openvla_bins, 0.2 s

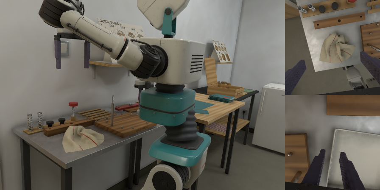R 3 66 1458, -7 97 21, 77 -8 64, 34. L -314 -132 995, -7 98 21, 67 -11 73, 128. Base. Camera 450, 7 -97 -21

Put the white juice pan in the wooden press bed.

126 146 131 128 128 128 67 128 128 128 128 128 128 255 128 128 128
